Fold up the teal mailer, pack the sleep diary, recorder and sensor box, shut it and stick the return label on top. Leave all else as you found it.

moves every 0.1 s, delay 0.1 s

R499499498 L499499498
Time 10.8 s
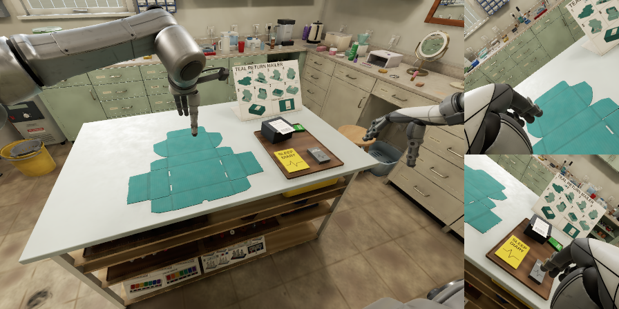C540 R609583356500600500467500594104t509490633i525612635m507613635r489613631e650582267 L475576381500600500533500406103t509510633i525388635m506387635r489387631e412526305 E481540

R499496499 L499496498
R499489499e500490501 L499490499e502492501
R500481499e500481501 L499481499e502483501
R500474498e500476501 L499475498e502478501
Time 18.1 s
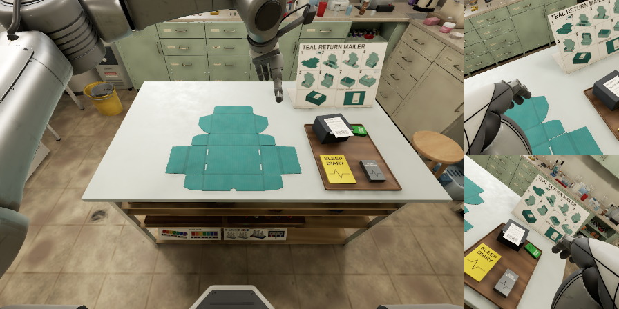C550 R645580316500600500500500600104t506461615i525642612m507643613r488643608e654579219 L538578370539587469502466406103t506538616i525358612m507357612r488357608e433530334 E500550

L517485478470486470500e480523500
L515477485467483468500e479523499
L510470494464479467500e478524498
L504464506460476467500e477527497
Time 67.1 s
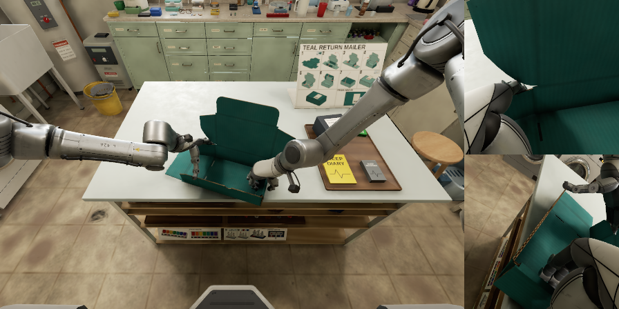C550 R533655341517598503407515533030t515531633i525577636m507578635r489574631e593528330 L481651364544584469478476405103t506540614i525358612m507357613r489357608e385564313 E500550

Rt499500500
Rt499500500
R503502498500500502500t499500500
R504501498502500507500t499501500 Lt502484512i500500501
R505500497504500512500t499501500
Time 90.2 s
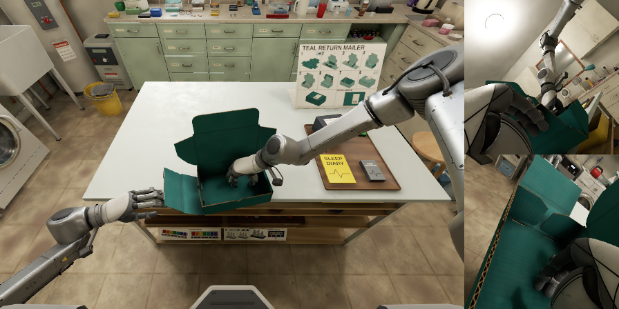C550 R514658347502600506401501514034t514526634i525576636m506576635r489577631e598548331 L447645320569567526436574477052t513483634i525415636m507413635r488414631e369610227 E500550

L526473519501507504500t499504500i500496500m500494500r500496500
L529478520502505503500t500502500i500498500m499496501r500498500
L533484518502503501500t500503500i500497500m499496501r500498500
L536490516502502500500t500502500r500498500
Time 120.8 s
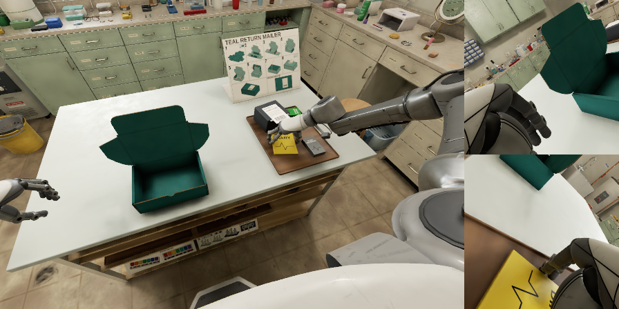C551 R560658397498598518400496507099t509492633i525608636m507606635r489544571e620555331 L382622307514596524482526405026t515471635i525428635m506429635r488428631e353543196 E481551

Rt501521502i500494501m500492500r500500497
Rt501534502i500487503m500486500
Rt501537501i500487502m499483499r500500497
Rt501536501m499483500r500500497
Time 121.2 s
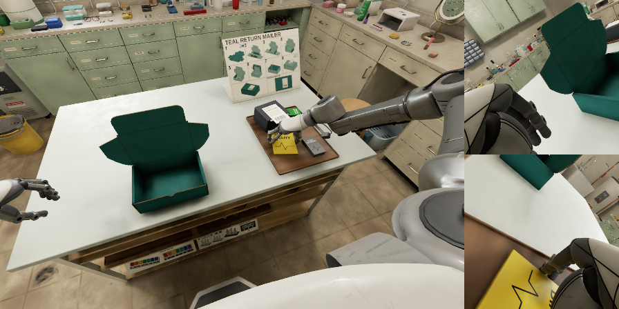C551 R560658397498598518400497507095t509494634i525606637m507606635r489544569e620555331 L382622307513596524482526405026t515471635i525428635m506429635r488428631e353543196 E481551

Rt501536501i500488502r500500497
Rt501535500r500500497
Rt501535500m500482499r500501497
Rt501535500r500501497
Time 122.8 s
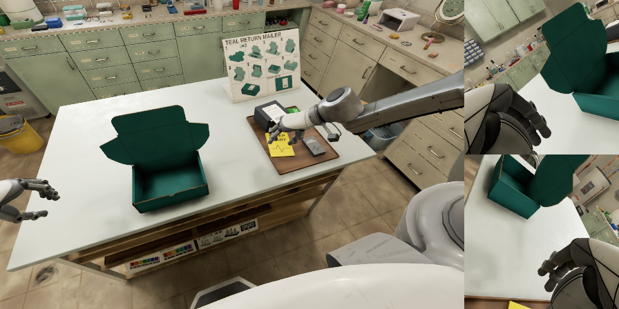C551 R553634374501598518403497522047t515531634i526604636m507583635r489543571e630532319 L382622307514596524482526405026t515471635i525428635m506429635r488428631e353543196 E481551

Rt500503500i500495500m500496500
Ri500495500m500495500
Ri500495500m500495500
Rt500501500i500495500m500495500
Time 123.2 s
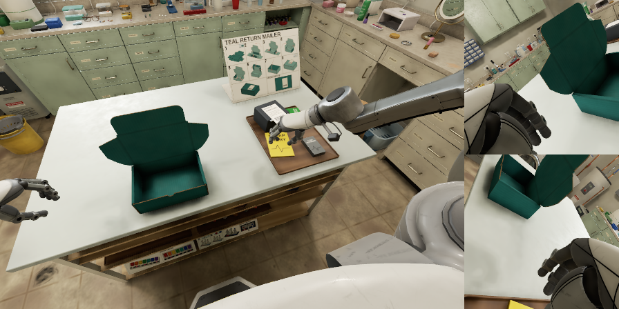C551 R553634374500598518403496522038t516534634i526599635m507577635r489543571e630532319 L382622307513596524482526405026t515471635i525428635m506429635r488428631e353543196 E481551

Ri500495500m500495500
Rt500502500i500495500m500495500
Ri500495500m500495500
Rt500502500i500495500m500495500
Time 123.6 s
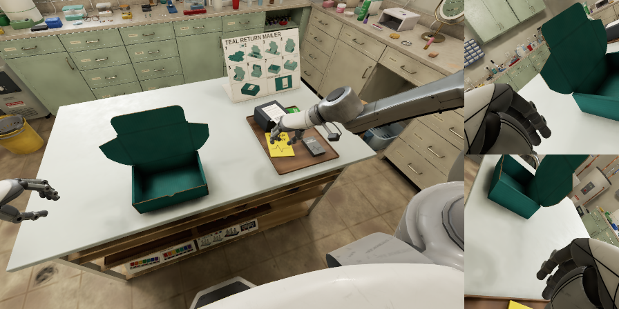C551 R553634374500598518402496522030t516535634i526593635m507570635r489543571e630532319 L382622307513596524482526405026t515471635i525428635m506429635r488428631e353543195 E481551

Rt500502500i500495500m500495500
Rt500502500i500495500m500495500
Rt500503500i500495500m500495500
Ri500495500m500495500
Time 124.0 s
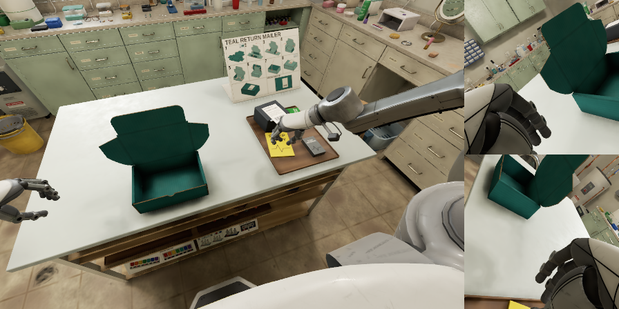C551 R553634374500598518402496522022t516537634i526586635m507564635r489543571e630532319 L382622307513596524482526405026t515471635i525428635m506429635r488428631e353543195 E481551

Rt500503500i500495500m500495500
Rt500503500i500495500m500495500
Rt500503500i500495500m500495500
Rt501503500i500495500m500496500
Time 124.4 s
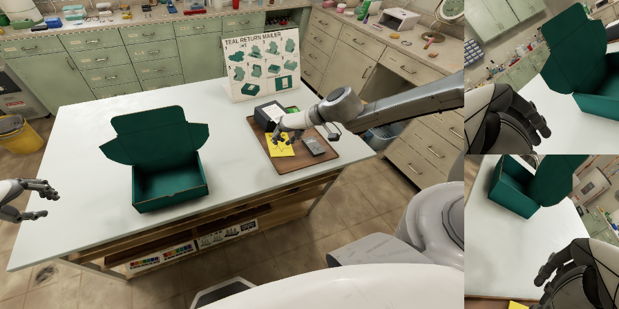C551 R553634374500598518402496522012t517541634i526580635m507558635r489543571e630532319 L382622307513596524482526405026t515471635i525428635m506429635r488428631e353543195 E481551

Rt501503500i500495500
Rt501503500i500495500
Rt500503500i500495500
Rt499497500i500488500m500507500
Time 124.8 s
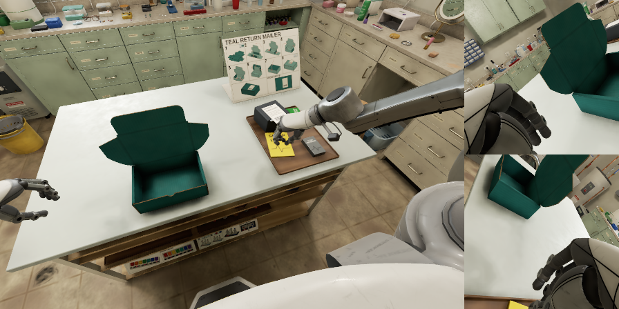C551 R553634374500598518402496522004t517544634i526574635m507555636r489543571e630532319 L382622307513596524482526405026t515471635i525428635m506429635r488428631e353543195 E481551

R501503507498497500500t498490500i500493500m500512501
R503508516495493500500t498487500i500500499m500513500
R503512522494491500500t498487500i500508500m500512500
R503513524494491500500t498488499i500510500m500511499
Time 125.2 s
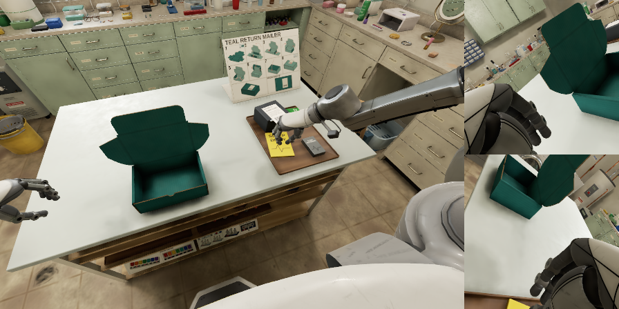C551 R553636379499599513401497516017t516534634i526568635m507568636r489543571e626535324 L382622307513596524482526405026t515471635i525428635m506429635r488428631e353543196 E481551

R503512523493491500500t498489500i500511501m500511500
R503511522494491500500t498489500i500511500m500511500
R503512521495492500500t498489500i500511500m500511500
R503515520496493499500t498489500i500511500m500511500
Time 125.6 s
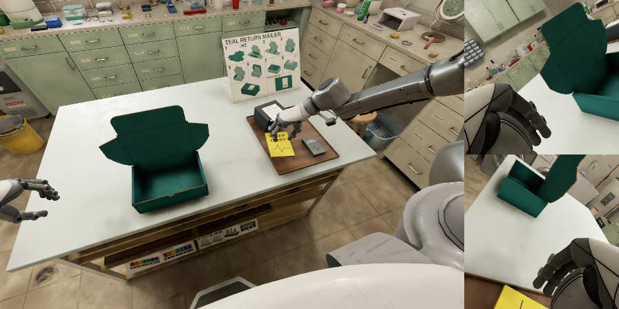C551 R554642388498600504400498502045t514520634i526582636m507582635r489543571e618541333 L382622307513596524482526405026t515471635i525428635m506429635r488428631e353543195 E481551

R503518515497496499500t498489500i500511500m500511500
R502521510t498489500i500511500m500511500
R501521505t498489500i500511500m500511500
R501518501t498489500i500510500m500511500
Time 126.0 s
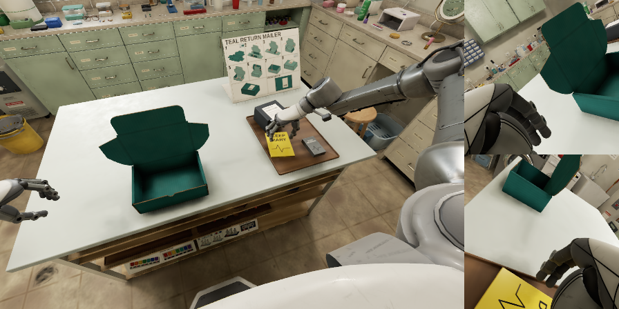C551 R555650394498600499400498497073t511507634i526596636m507596635r489543571e612549337 L382622307513596524482526405026t515471635i525428635m506429635r488428631e353543195 E481551

R500515499t498489500i500510500m500510500
R500511499t498490499i500509500m500510500
R500507499t499493499i500504500m500508500
Ri500504499
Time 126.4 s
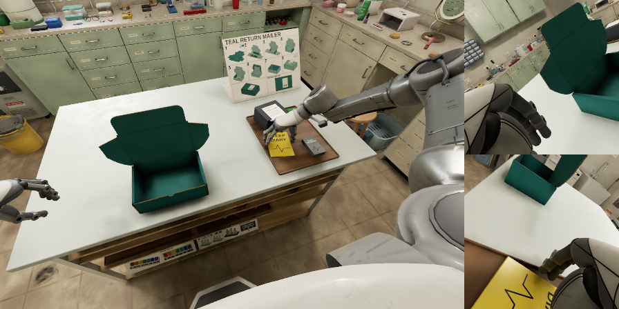C551 R555656394498600500400498498101t509492634i526610636m507609636r489543571e611553338 L382622307513596524482526405026t515471635i525428635m506429635r488428631e353543195 E481551

hold
hold
R504500498
R508501498
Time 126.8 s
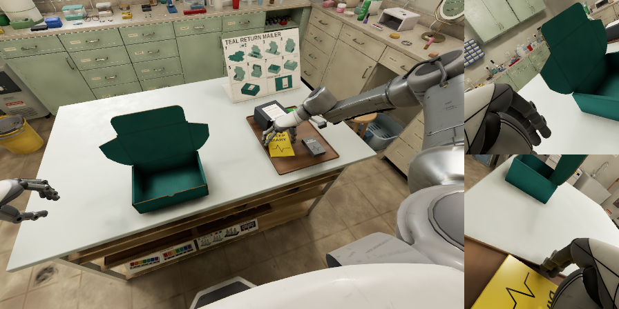C551 R555656394498600500400498498104t509490633i526612635m507612636r489543571e611553338 L382622307513596524482526405026t515471635i525428635m506429635r488428631e353543195 E481551

R509502498
R508502499
R505503499
R502504500
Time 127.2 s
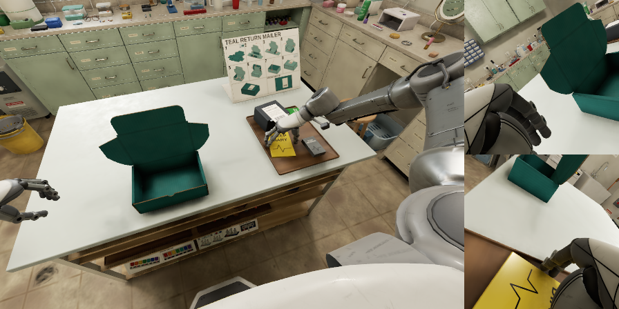C551 R558657394498600500400498498104t509490633i526612635m507613636r489543571e612554337 L382622307513596524482526405026t515471635i525428635m506429635r488428631e353543195 E481551

R500505500
R500506499
Rt501504501i500496501m499498501
R501506499500500499500t501508501i500493501m500494501
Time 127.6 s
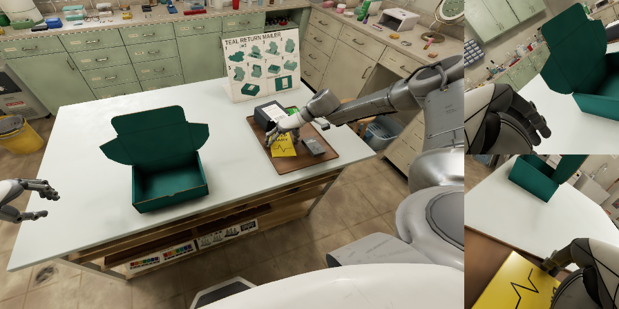C551 R558658395497600500400497498104t509490633i526612635m507613635r489543571e612555338 L382622307514596524482526405026t515471635i525428635m506429635r488428631e353544196 E481551

Ri500495501
Ri500501500
Rt501509501
hold
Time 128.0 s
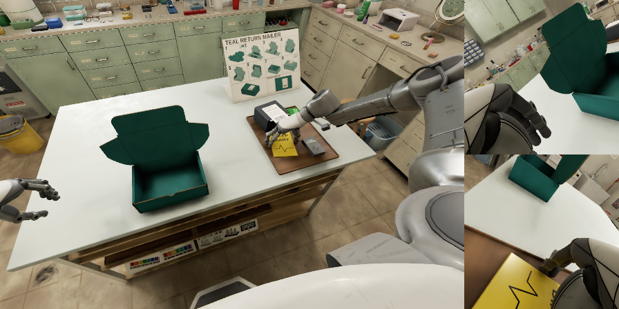C550 R558658395498600501400498498103t509492633i526609636m508613635r489543571e612555338 L382622307514596524482526405026t515471635i525428635m506429635r488428631e353544196 E481551

Rt501508501
Rt501508501
R500506499
Rt500502501
hold
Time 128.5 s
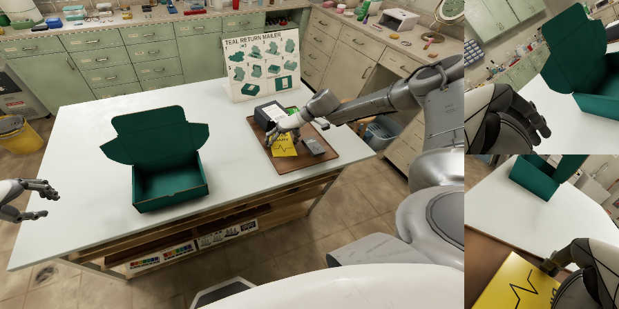C550 R558658395498600501400498497100t510495633i526610635m508613635r489543571e612555338 L382622307514596524482526405026t515471635i525428635m506429635r488428631e353544196 E481551

Rm499493501
Rt500501500
Rm499494501
Rm499493501
hold
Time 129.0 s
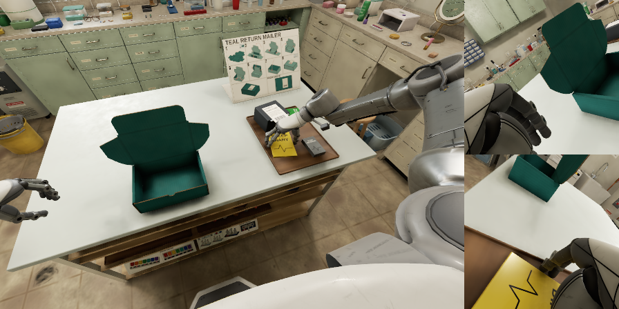C550 R558658395498600501400498497102t509492633i526610636m507611634r489543571e612555338 L382622307514596524482526405026t515471635i525428635m506429635r488428631e353543196 E481551

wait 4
Rt500510502i500497501m499495501
Rt501523502i499490502m499488501r500500497
Rt502535502i499485503m499482501
Rt502537501i499485503m499481501r500500497
Rt501537500i499484502r500500497
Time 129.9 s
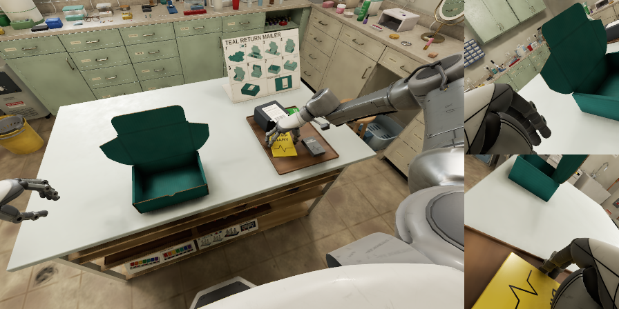C550 R558658395498600501400498498095t510496634i526607636m507607635r489543569e612555338 L382622307514596524482526405026t515471635i525428635m506429635r488428631e353543196 E481551

Rt501536500r500500497
Rt501536500r500500497
Rt501536500r500501497
Rt501536500r500501497
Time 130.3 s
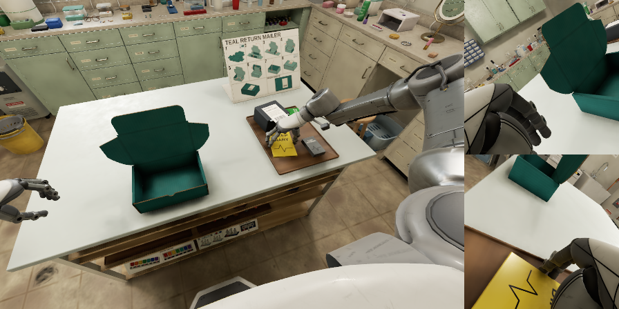C550 R558658395498600501400498498095t510496634i526606636m507607635r489543565e612555338 L382622307514596524482526405026t515471635i525428635m506429635r488428631e353543196 E481551

R501506498t501536500r500501497
R501501498t501536500m500483500
R502496497t501536500r500501498
R503492493t501536499
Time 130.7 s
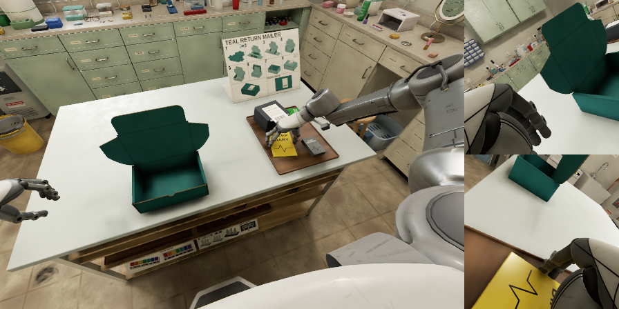C551 R558658394498600500400498498094t510496634i526606636m507607635r489545562e613554337 L382622307514596524482526405026t515471635i525428635m506429635r488428631e353543196 E481551

R504489489t501536499r500501499
R506487482t500535499r500501499
R507484476t500535500
R507475469t500535500
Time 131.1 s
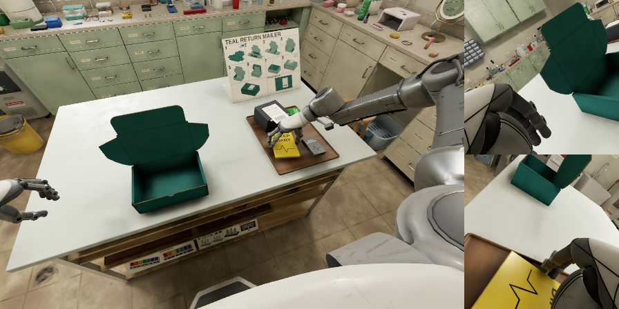C551 R560653389498600501400498498094t510497634i526607636m507607635r489546560e618548333 L382622307513596524482526405026t515471635i525428635m506429635r488428631e353543195 E481551

R503465465500502500500t500535500
R492456467499509501500t500535500
R479454473499515501500t500535500
R467460476499518500500t500535500e503467489
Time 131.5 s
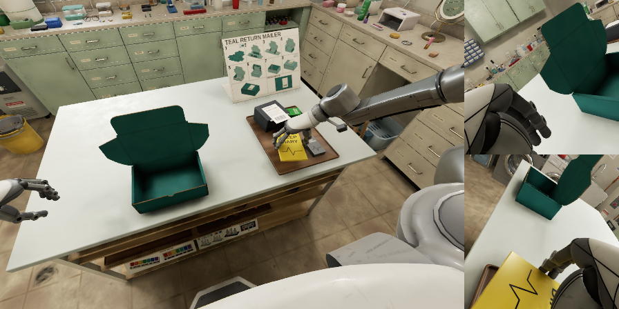C551 R559639376498600501400498506094t510497634i526606636m507607635r489546560e627534323 L382622307513596524482526405026t515471635i525428635m506429635r488428631e352543195 E481551

R458469477499519500500t500535500e494471499
R452482477499519501500t500535500e484476510
R448493477500518501500t500535500
R447498476500518501500t500535500
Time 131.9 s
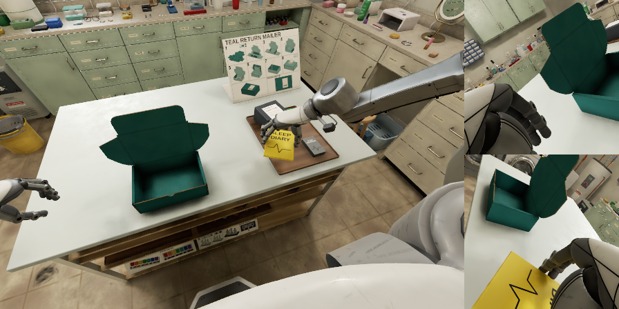C551 R541628366498600501406498534094t510497634i526606636m507607635r489546560e621523326 L382622307513596524482526405026t515471635i525428635m506429635r488428631e353543196 E481551

R447498476500518501500t500535500
R447499477500519500500t500535500e449491534
R447500477500519500500t500535500e451503533
R448501476500519500500t500535500e454517531
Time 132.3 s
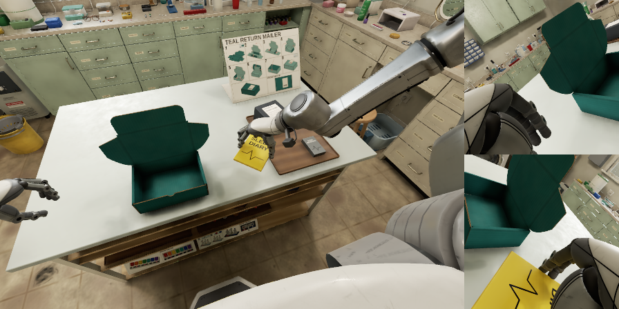C551 R519628357498600501419498558094t510497634i526606636m507607635r489546560e602518339 L382622307513596524482526405026t515471635i525428635m506429635r488428631e353543195 E481551

R448502476501518500500t500535500e452527530
R447502478501518500500t500535500e441526529
R446503481500519500500t500535500e428521525
R444505485500519500500t500535500e422516520
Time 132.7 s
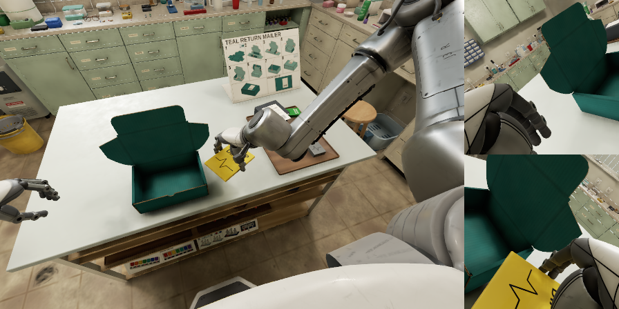C551 R497629348499600501437498578094t510497634i526606636m507607635r489546560e578527351 L382622307513596524482526405026t515471635i525428635m506429635r488428631e353543195 E481551

R442506488501518500500t500535499e417516512
R442506490501518500500t500535499e420516505
R443506490500518501500t500535500e424515498
R443506490500516501500t499535500e430515493
